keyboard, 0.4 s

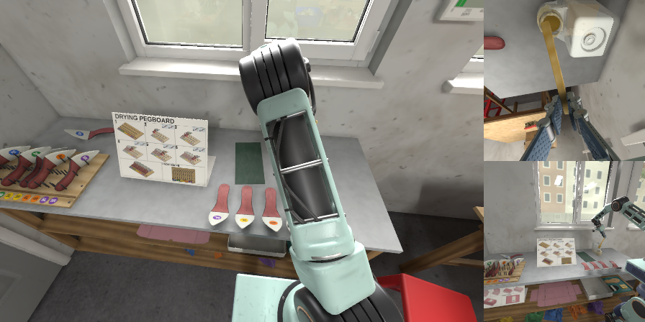R 272 489 628, 66 75 3, -4 -1 100, 13. Base. Head 6 49. Camera 762, 0 75 66, 100 0 0

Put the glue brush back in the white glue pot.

> a9 f19 w8 i1 l9 x4
